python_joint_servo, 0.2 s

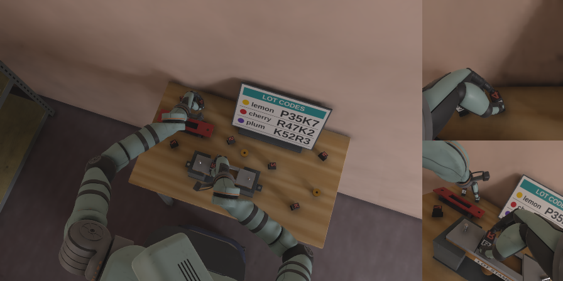R joints 29 16 -54 113 31 -96 105, 387 41 956, 5 35 -93, 100 -1 5, 16, tips 12 20 104, 13 60 105, 5 36 58. L joints 41 30 -49 66 23 -42 109, 621 169 879, 31 -46 -83, -87 -49 -5, 7, tips 13 -25 104, 13 -54 105, 5 -36 60. Torso joints 368. Base. Camera 101 -62 2256, 27 10 -96, 32 -95 -1
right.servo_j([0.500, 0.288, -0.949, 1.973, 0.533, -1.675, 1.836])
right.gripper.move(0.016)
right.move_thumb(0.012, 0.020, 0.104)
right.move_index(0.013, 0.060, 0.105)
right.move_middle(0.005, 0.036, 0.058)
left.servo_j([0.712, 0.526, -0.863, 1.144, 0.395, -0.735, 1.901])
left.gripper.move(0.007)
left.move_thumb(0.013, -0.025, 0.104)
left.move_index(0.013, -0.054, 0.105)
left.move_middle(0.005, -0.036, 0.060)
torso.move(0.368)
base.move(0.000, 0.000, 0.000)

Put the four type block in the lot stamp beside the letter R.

right.servo_j([0.501, 0.284, -0.942, 1.980, 0.542, -1.689, 1.836])
right.gripper.move(0.017)
right.move_thumb(0.012, 0.019, 0.104)
right.move_index(0.013, 0.059, 0.105)
right.move_middle(0.005, 0.036, 0.062)
left.servo_j([0.709, 0.538, -0.854, 1.184, 0.411, -0.771, 1.904])
left.gripper.move(0.000)
left.move_thumb(0.014, -0.039, 0.099)
left.move_index(0.015, -0.040, 0.100)
left.move_middle(0.005, -0.036, 0.057)
